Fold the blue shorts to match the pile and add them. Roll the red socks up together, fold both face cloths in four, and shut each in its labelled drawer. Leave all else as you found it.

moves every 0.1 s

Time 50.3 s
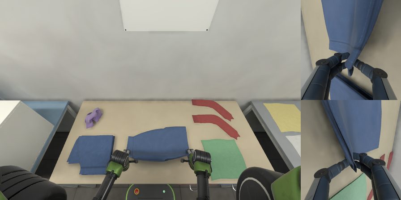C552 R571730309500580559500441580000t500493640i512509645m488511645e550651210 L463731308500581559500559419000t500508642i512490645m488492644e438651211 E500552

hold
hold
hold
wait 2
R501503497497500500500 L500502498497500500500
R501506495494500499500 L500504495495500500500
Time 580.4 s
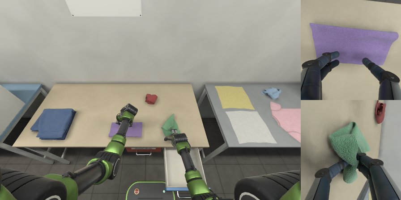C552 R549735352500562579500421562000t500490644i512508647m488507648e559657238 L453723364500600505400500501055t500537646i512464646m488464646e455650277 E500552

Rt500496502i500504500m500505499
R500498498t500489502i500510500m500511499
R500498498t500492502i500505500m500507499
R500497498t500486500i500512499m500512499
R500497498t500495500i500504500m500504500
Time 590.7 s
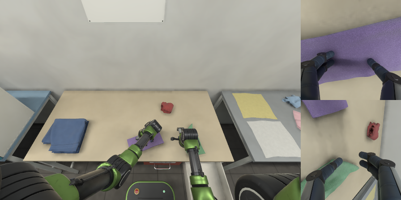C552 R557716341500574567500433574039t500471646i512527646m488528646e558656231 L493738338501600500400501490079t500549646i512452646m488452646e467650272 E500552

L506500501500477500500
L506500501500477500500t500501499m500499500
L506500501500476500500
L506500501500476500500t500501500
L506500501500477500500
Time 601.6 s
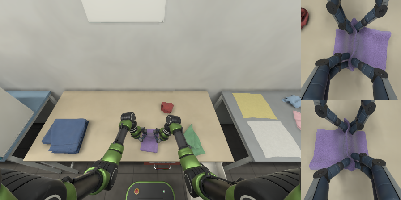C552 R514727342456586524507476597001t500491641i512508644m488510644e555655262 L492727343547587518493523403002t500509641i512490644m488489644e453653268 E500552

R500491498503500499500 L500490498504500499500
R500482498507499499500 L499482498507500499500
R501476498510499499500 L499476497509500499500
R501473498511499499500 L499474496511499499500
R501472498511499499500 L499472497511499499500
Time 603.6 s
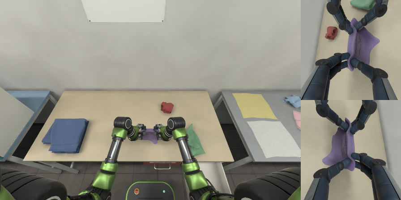C552 R513701341455575549500445584001t500492641i512509644m488510644e558657244 L491701341546574548499555416001t500508641i512490644m488489645e448657244 E500552

hold
L500500499
hold
hold
hold
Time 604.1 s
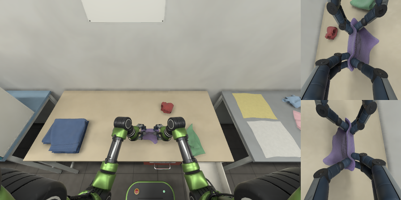C552 R513702341455575549500445584001t500492641i512509644m488510644e558657244 L492701341546574548499555416001t500508641i512490644m488489645e448657244 E500552

hold
hold
hold
hold
hold
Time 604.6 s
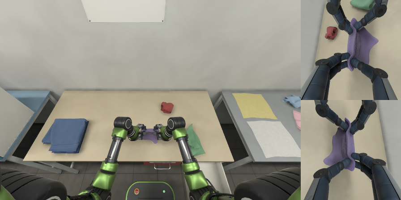C552 R513702341455575549500445584001t500492641i512509644m488510644e558657244 L492702341546574548499555416001t500508641i512490644m488489645e448657244 E500552

hold
hold
hold
hold
hold
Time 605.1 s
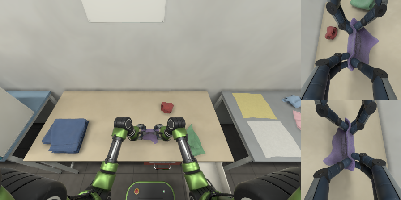C552 R513702341455575549500445584001t500492641i512509644m488510644e558657244 L492702341546574548499555416001t500508641i512490644m488489645e448657244 E500552

hold
hold
hold
B499498500
B497493500
B493485500
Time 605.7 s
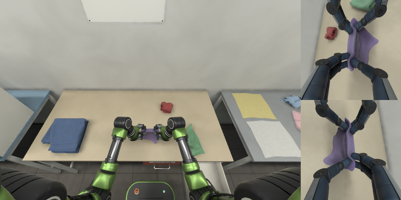C552 R514702340455575549500445584001t500492641i512509644m488510644e559657244 L492702340546574548500555416001t500508641i512490644m488489645e449657244 E500552

R503499498500500500500 B489476500
B485468500
B481461500
B478455500
B476450500
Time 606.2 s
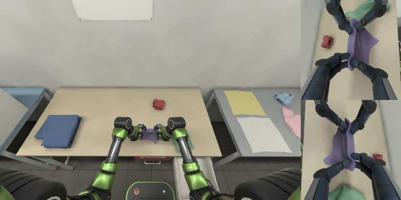C552 R514702340455575549500446584001t500492641i512509644m488510644e556657245 L492701341546574548499555416001t500508641i512490644m488489645e446657245 E500552

B474446500
B472442500
B471439500
B471438500
B470437500
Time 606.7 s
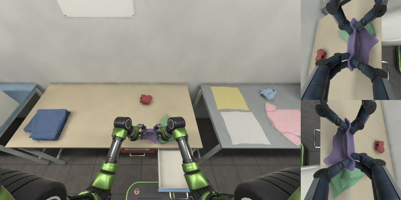C552 R513702341455575549500446584001t500492641i512509644m488510644e555657246 L492702341546574548499555416001t500508641i512490644m488489645e445657246 E500552

B470438500
B471439500
B473442500
B475446500
B477452500
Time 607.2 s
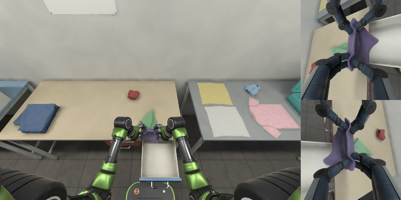C552 R513702341455575549500446584001t500492641i512509644m488510644e557657245 L491702341546575548499555416001t500508641i512490644m488489645e448657245 E500552

B479457500
B482463500
B486470500
B489478500
B493486500
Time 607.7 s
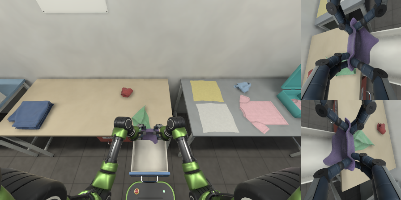C552 R513702341455575549500446584001t500492641i512509644m488510644e556657246 L491702341546575548499555416001t500508641i512490644m488489645e446657245 E500552

hold
hold
hold
hold
hold
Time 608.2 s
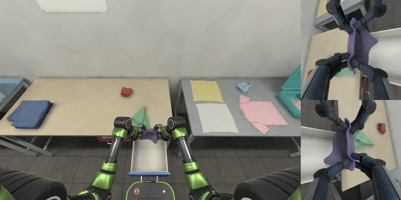C552 R514702341455575549500446584001t500492641i512509644m488510644e559657244 L492702341546574548499555416001t500508641i512490644m488489645e449657244 E500552

hold
hold
hold
hold
hold
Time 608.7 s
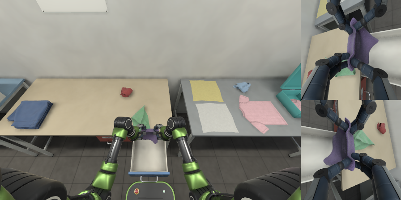C552 R514702341455575549500446584001t500492641i512509644m488510644e558657244 L492702341546575548499555416001t500508641i512490644m488489645e448657244 E500552

hold
L500499499
hold
hold
hold
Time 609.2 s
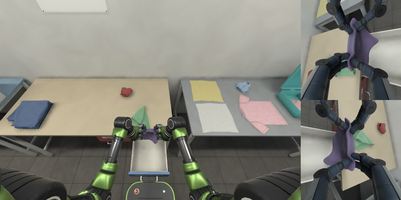C552 R513702341455575549500446584001t500492641i512509644m488510644e558657244 L492702341546575548499555416001t500508641i512490644m488489645e448657244 E500552

hold
hold
R499511498 L499511498m500519491
R499523497 L498523497
R498533496 L498533496
R498536496 L497536496
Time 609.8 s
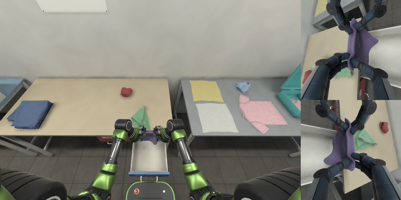C552 R513707340455575549500446584001t500492641i512509644m488510644e558657244 L491707340546575548499555416001t500508641i512490644m488489645e448657244 E500552

R498537496 L497537496
R498538496 L497538496
R499538496 L497538496500499500500
R499537497 L498537497
R499533499 L498534499
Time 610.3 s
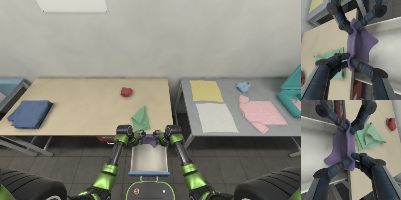C552 R512724339455575549500446584001t500492641i512508644m488510644e558657244 L490724339546575548500554416001t500508641i512490644m488489645e448657244 E500552

R499529501 L499529501
R500526503501500500500 L499526502
R500525503 L499525503501500500500t500480489
R501525503 L500525504
R501524503501500500500 L500525503
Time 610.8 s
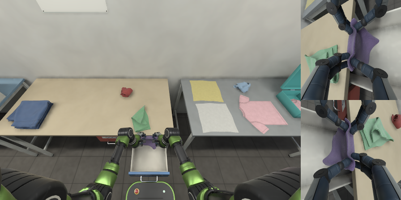C552 R512735341455575549500445584001t500492641i512508644m488510644e557657248 L490735341546574549500555416001t500508641i512490644m488489645e449657247 E500552

R501524503 L500524503501500501500
R501524503 L499524503
R500523502 L499523502
R500521500 L499520500501500500500
R501516494 L500515495
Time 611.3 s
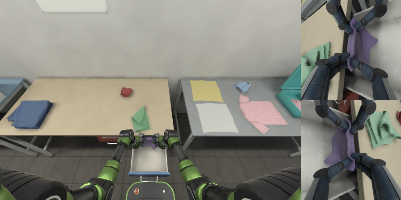C552 R512745342455574550500445583001t500492641i512508644m488510644e556657252 L490745342546574549500556417001t500508641i512490644m488489645e450657252 E500552

R501510489 L500510488
R501506484 L500506484
R500504482 L499504482
R500504482 L499503483500500500500
R500503484 L499504484
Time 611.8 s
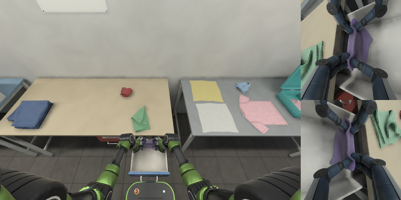C552 R512747337455574550500445583001t500492641i512508644m488510644e557657249 L490747337546574550500556417001t500508641i512490644m488489645e449657248 E500552

R500503485 L500504485499500500500
R501503485499500500500 L500503486
R501503486 L500503485499500500500
R501503486499500500500 L500503485499500500500
R500502489
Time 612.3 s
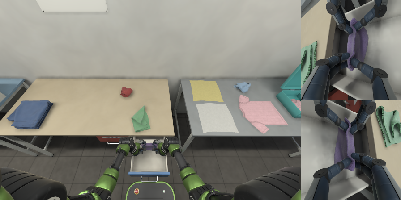C552 R512749331455575549500445584001t500492641i512508644m488510644e558657245 L490749331546575549500555416001t500508641i512490644m488489645e448657244 E500552

L499501494
R500500497
hold
hold
hold
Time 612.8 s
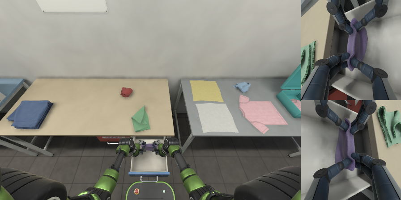C552 R512749330455575549500446584001t500492641i512508644m488510644e558657244 L490749330546575548500554416001t500508641i512490644m488489645e448657243 E500552

R501502493499500500500 L500502492499500500500
R501505487498500500500 L500505486498500500500
R501508482 L500508481
R502509480497499500500 L500509480497500500500
R502511480496499500500 L500511480497500500500
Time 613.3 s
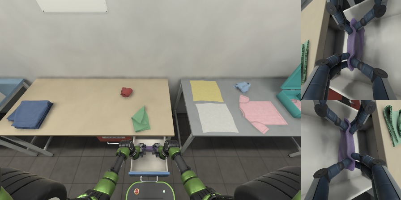C552 R512752325455576547500448585001t500492641i512508644m488510644e559657242 L490752325546576546500552415001t500508641i512490644m488489645e448657241 E500552

R501513480496500500500 L500513480496500500500
R501515480496500500500 L500515480495500500500
R501516480495500500500 L500516480495500500500
R501517481495500500500 L500517481495500500500
R501518482494500500500 L499518482495500500500
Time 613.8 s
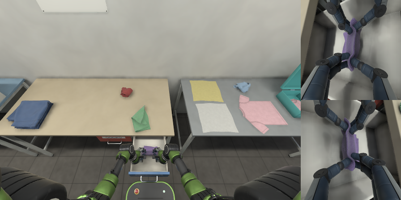C552 R512758317455579542500453588001t500491641i512508644m488510644e559657241 L490758317546579541500546411001t500508641i512490644m488489645e448657241 E500552

R500519483494500500500 L499519483494500500500
R500520484494500500500 L499520484494500500500
R501520486494500500500 L500520486493500500500
R501521487493500500500 L500520488493500500500
R501520489493500500500 L500520490494500500500
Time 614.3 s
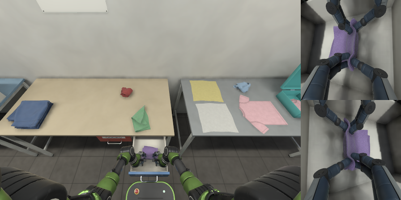C552 R512766312455582535500461592001t500491641i512508644m488510644e558657246 L490766311546582534500538408001t500508641i512490644m488489645e449657245 E500552

R501519490494500500500 L499519491494500500500
R501514493495500500500 L499514493
R501508495
hold
hold
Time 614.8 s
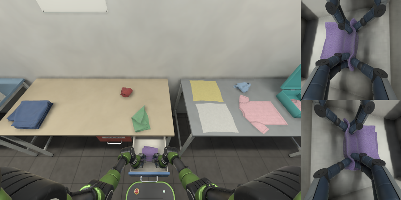C552 R512771310455584531501466594001t500491641i512508644m488510644e556657251 L490771309546584531500535406001t500508641i512490644m488489645e450657250 E500552

hold
hold
R501499499499499500500t500519490i500485493m500482492 L500498501498500500500t500480489
R501498499498499500500t500511495i500493497m500490496 L500497501t500489495i500508496m500510495
Rt500493501i500509501m500506500 L500497501498500500500t500507501i500493500m500495500
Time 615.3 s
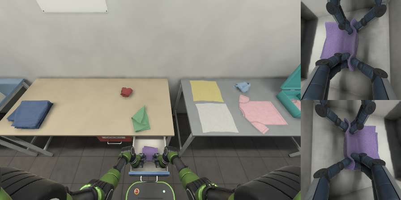C552 R512771310454584530500466594001t500491641i512508644m488510644e556657251 L490771310546584530500533406002t500508642i512490644m488489645e450657250 E500552

Rt500481504i500519503m500517502 Lt500520504i500482502m500484502
Rt500478504i500521502m500519502 Lt500522504i500481502m500482502
Rt500483503 Lt500518503
Rt500493501i500506501m500506501 Lt500507501i500494501m500494501
Rt500499500i500501500m500501500 Lt500501500m500499500
L500500500
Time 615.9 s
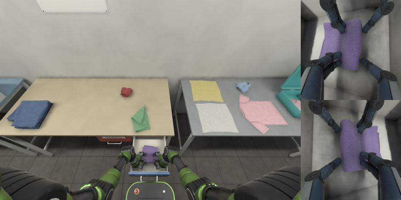C552 R513770310454584529500467595044t500469646i512530647m488529647e556657252 L490770310546584529500532405044t500531646i512470647m488471647e450657251 E500552

Rt500501500
Li500501500
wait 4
L500499499
hold
L500499498
hold
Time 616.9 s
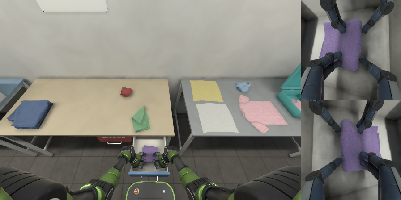C552 R513770309454584529500468595042t500470646i512529647m488529647e556657252 L490770310546584529500532405042t500531646i512471647m488471647e450657251 E500552

hold
hold
R499496499499500500500 L500497499499500501500
R499493498498501500500 L500494498498500501500
R499490497 L500491497497500500500
R499489496498501500500 L500490496497500500500
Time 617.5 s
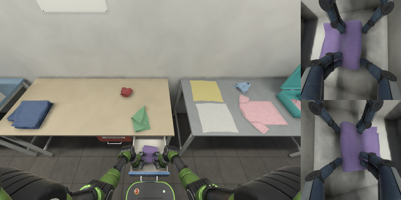C552 R512769309455585528500469595042t500470646i512529647m488529647e556657250 L490769309545585528500531405042t500531646i512471647m488471647e450657250 E500552

R500485496498500500500 L500486496
R500481497 L500482497
R500479497 L501479497
R500477498 L501477498
R500472500502500500500 L500472499502500500500
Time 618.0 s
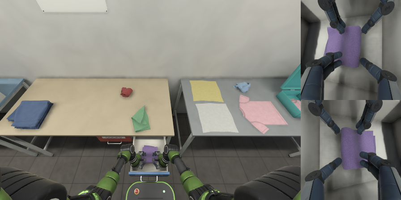C552 R512763308455585526500471596042t500470646i512529647m488529647e558657244 L490763308545586526500529404042t500531646i512471647m488471647e448657244 E500552

R500467502503500500500 L500467502503500500500
R500463502505500500500 L500463502504500500500
R499462502505500500500 L500462503505500500500
R499461502505500500500 L500461503506500499500
R500463503505500500500 L500463503505500499500
